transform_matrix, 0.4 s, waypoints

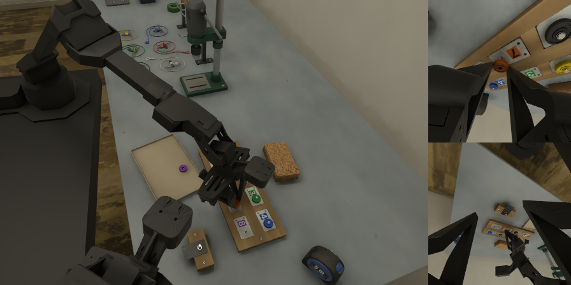R 318 -163 160, 17 20 -96, -77 64 0, 66. L 503 20 37, 28 -29 -91, 72 70 0, 21. Camera 360 -272 612, 18 63 -76, 97 -22 4
right matrix: -0.619 -0.767 0.170 0.318 -0.739 0.642 0.203 -0.163 -0.265 0.000 -0.964 0.160; gripper: 0.066
left matrix: -0.637 0.717 0.283 0.503 0.656 0.697 -0.290 0.020 -0.405 0.001 -0.914 0.037; gripper: 0.021

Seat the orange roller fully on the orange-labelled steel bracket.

right matrix: -0.618 -0.768 0.172 0.318 -0.740 0.641 0.204 -0.163 -0.267 -0.001 -0.964 0.160
left matrix: -0.638 0.717 0.281 0.503 0.657 0.697 -0.287 0.020 -0.402 0.002 -0.916 0.032; gripper: 0.016
